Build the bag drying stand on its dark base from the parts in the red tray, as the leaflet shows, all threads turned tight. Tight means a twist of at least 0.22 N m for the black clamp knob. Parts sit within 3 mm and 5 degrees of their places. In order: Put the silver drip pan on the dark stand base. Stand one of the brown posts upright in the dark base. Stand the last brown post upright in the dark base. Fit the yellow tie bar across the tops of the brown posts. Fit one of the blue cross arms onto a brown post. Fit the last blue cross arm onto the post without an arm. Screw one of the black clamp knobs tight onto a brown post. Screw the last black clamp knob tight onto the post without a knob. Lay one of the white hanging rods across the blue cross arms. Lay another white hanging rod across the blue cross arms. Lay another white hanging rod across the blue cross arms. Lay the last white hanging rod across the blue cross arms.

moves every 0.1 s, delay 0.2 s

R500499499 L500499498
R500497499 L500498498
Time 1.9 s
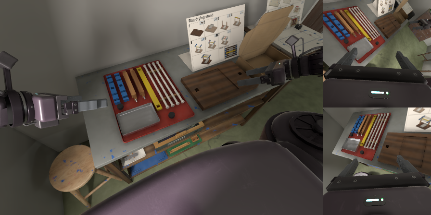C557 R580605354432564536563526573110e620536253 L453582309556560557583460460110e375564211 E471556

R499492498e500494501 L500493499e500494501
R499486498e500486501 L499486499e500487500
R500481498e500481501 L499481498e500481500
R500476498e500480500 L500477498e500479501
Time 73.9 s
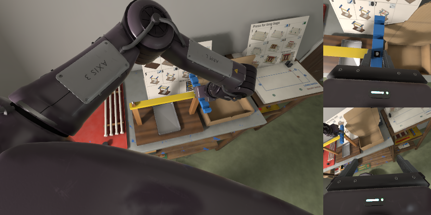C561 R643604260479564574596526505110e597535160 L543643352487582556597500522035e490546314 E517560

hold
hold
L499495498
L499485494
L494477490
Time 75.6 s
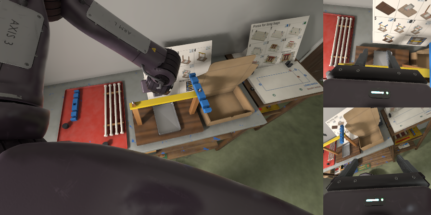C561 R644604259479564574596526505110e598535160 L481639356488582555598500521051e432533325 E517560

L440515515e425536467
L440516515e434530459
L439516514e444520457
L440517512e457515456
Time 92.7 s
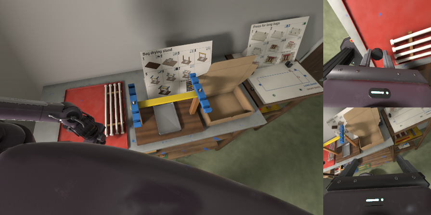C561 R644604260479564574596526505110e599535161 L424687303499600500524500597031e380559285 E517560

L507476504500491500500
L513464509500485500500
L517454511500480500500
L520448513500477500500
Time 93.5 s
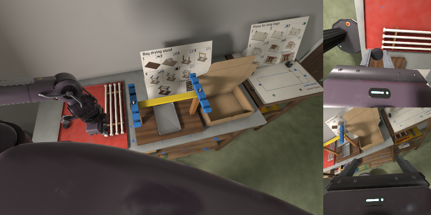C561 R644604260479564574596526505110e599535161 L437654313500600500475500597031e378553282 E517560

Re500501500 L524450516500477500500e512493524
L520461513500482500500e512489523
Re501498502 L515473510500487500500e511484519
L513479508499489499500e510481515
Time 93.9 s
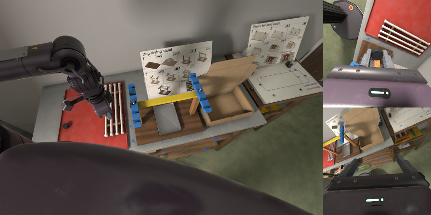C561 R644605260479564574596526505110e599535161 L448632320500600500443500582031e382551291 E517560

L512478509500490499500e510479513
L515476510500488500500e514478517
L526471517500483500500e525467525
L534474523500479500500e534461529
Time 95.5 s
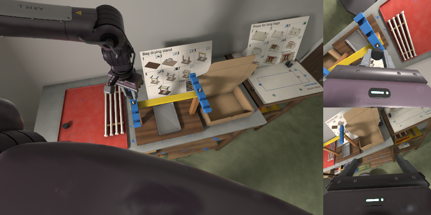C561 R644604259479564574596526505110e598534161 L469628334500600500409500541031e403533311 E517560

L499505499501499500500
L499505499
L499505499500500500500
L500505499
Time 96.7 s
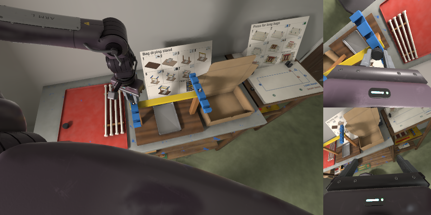C561 R644604259479564574596526505110e598534161 L469635334500600500408500540031e404536313 E517560

L499505499
L498500499
L498500499
hold
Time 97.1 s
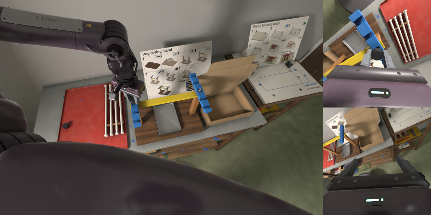C561 R644604260479564574596526505110e598535161 L469636334500600500408500540031e405537314 E517560

hold
hold
hold
hold
hold
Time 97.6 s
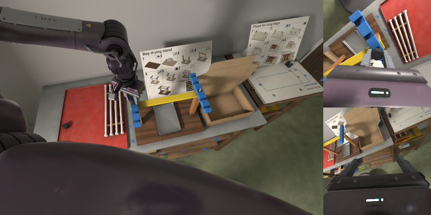C561 R644604260479564574596526505110e598535161 L469636334500600500408500540031e405537314 E517560

L499502499
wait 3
L498503500
L499503499
hold
L498502498
hold
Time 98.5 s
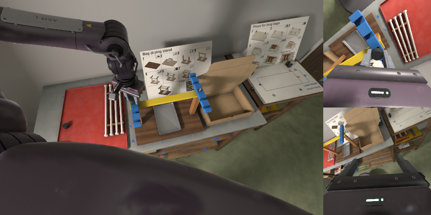C561 R644604260479564574596526505110e599535161 L469636334500600500408500540031e405537314 E517560

L497503500
hold
L498502500
L499502500
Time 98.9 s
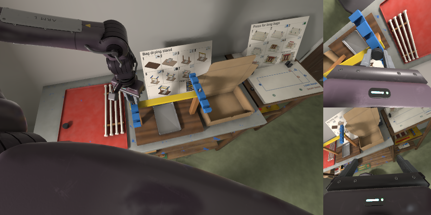C561 R644604260479564574596526505110e598535161 L469636334500600500408500540031e404537314 E517560

L500503500
hold
L500502499
hold
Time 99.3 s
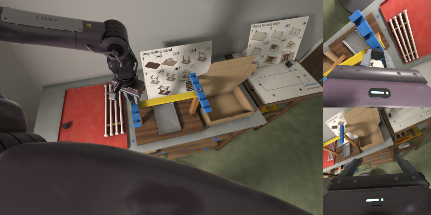C561 R644604260479564574596526505110e599535161 L469636334500600500408500540031e405537314 E517560

L499503498
L498503497
L498502497
L497502497
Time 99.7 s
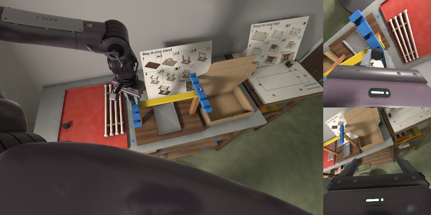C561 R644604260479564574596526505110e598535161 L470636334500600500408500540031e405537314 E517560

hold
L497502500
L497503500
hold
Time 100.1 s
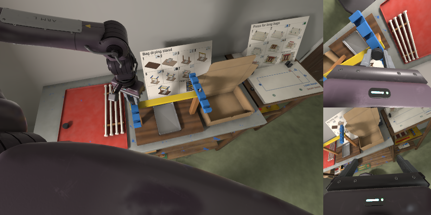C561 R644604260479564574596526505110e598535161 L469636333500600500408500540031e404537314 E517560

L497502498
L496502499
L496503501
hold
L498503500
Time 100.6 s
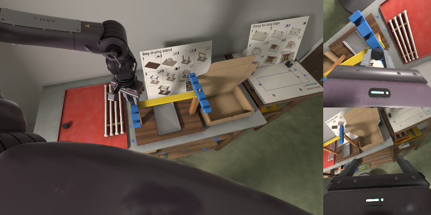C561 R644604260479564574596526505110e598534161 L469636334500600500408500540031e404537313 E517560

L499503501
L499502501
L499503501
hold
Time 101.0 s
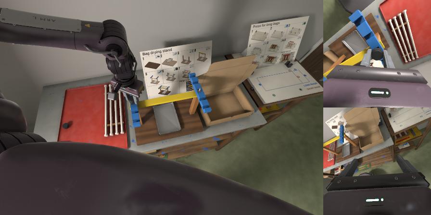C561 R644604260479564574596526505110e598535161 L469636334500600500408500540031e404537314 E517560

L499502500
L500502499
L501503499
L501503499
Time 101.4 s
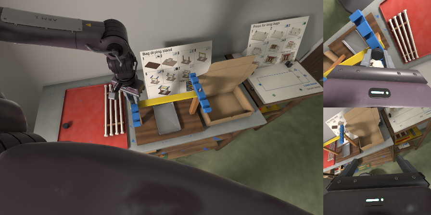C561 R644604260479564574596526505110e599535161 L469636335500600500408500540031e405537314 E517560

L500502498
L500502498
L499503499
L498503498
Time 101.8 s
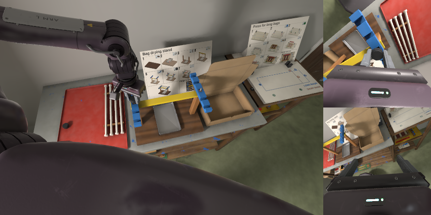C561 R644604260479564574596526505110e598535161 L470636334500600500408500540031e405537314 E517560

L498503497
L498502497
L497502497
L498503498
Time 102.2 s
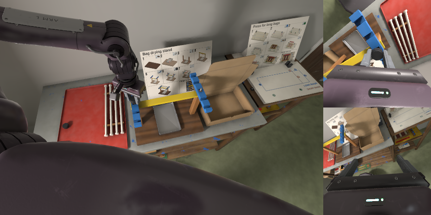C561 R644604260479564574596526505110e599535161 L470636334500600500408500540031e405537314 E517560

hold
L498502498
L497503497
hold
L497502499
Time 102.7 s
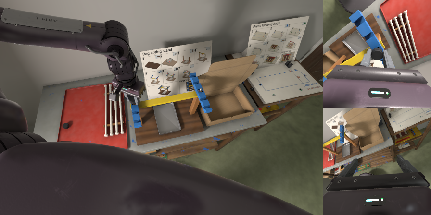C561 R644604260479564574596526505110e598535161 L469636333500600500408500540031e404537314 E517560

hold
L496503500
hold
L496503499
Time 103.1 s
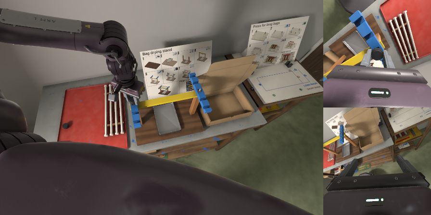C561 R644604260479564574596526505110e598535161 L469636333500600500408500540031e404537313 E517560

L496503499
hold
L497502500
L497503501
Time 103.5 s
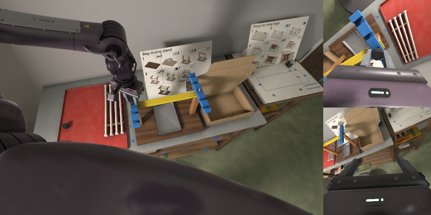C561 R644604260479564574596526505110e598535161 L468636333500600501408500540031e403538313 E517560

hold
hold
L498502500
L498503501
L499503502
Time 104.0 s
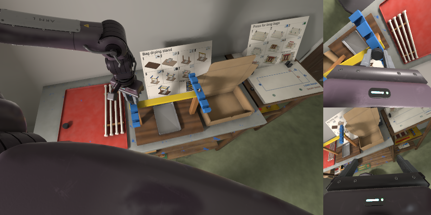C561 R644604260479564574596526505110e598535161 L468636334500600500408500540031e403538313 E517560

L499503501
L499503501
L499503500
hold
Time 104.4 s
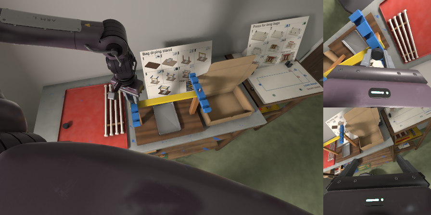C561 R644604260479564574596526505110e598535161 L469636335500600500408500540031e404537314 E517560

L499502500
L500503499
L500503499
L500503499
L501503499
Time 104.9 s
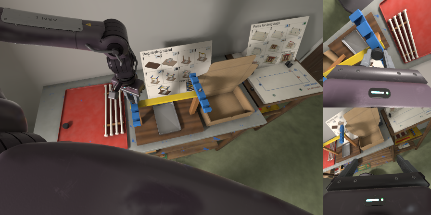C561 R644604260479564574596526505110e599535161 L469636335500600500408500540031e405537314 E517560

hold
L500503498
hold
L499502498500500500500
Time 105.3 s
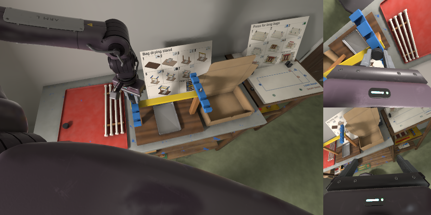C561 R644604260479564574596526505110e598535161 L470636335500600500408500540031e405537314 E517560

L498503498
L499503498
hold
L499502497
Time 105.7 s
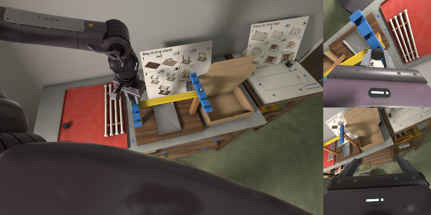C561 R644604260479564574596526505110e598535161 L470636334500600500408499540031e405537315 E517560

hold
L498503498
L498503498
L498503497
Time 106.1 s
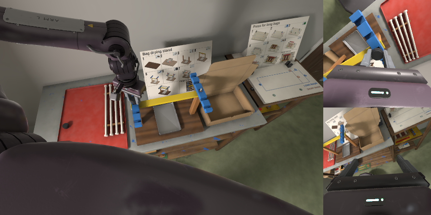C561 R644604260479564574596526505110e598535161 L470636334500600501408499540031e405537314 E517560

L498503497
L498503497
L498503498
L497503499
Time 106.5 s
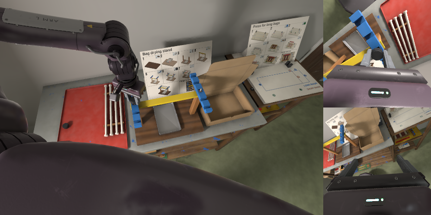C561 R644604260479564574596526505110e598535161 L470636333500600501408499540031e405538314 E517560

L497502499
L497502498
L497503498
hold
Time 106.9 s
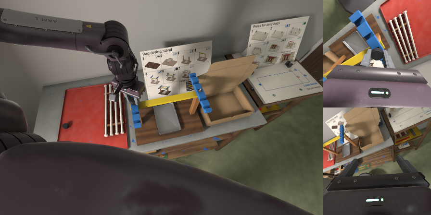C561 R644604260479564574596526505110e599535161 L469636333500600500408500540031e404538314 E517560

hold
L496503499
L495503499
hold
L496503499
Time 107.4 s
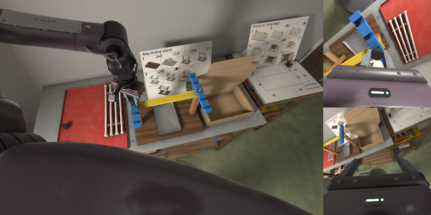C561 R644604260479564574596526505110e598535161 L469636333500600501408500540031e403538313 E517560

L496503500
hold
hold
L497503500
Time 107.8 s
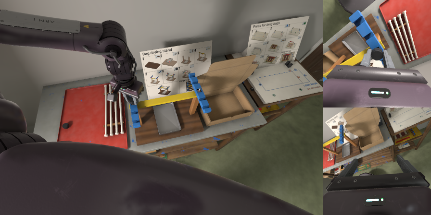C561 R644604260479564574596526505110e598535161 L468636333500600501408500540031e403538313 E517560

hold
L498503500
hold
L498503500
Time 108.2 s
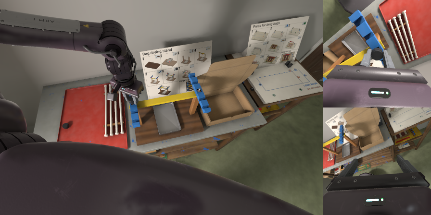C561 R644604260479564574596526505110e598535161 L468636334500600500408500540031e403538313 E517560

L498503501
L498503501
L498503501
L499503501
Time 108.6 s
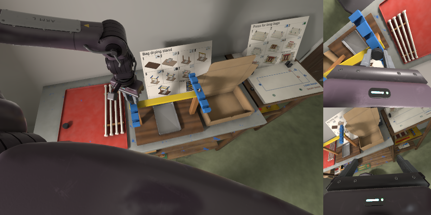C561 R644604260479564574596526505110e598535161 L468636334500600500408500540031e404538313 E517560

hold
hold
L499503499
hold
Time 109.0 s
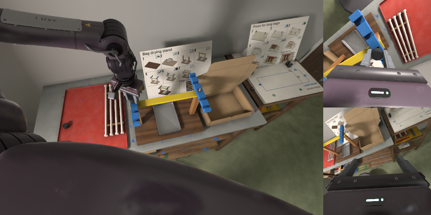C561 R644604260479564574596526505110e598535161 L469636335500600500408500540031e404538314 E517560

L499503500
L500503500
hold
L501503499
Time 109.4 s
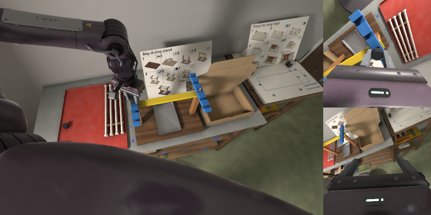C561 R644604260479564574596526505110e599535161 L469636335500600500408500540031e405538314 E517560

hold
L500502498
hold
L500503499
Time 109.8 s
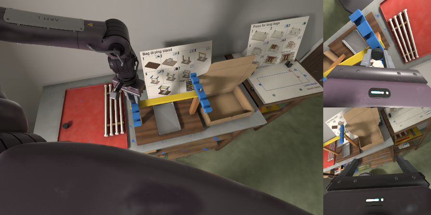C561 R644604260479564574596526505110e598535161 L470636335500600500408499540031e405538314 E517560

L500503498
hold
L499502498
hold
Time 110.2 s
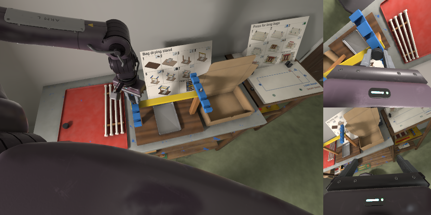C561 R644604260479564574596526505110e599535161 L470636334500600500408499540031e405538315 E517560

L498503498
hold
L499502497
L499502497
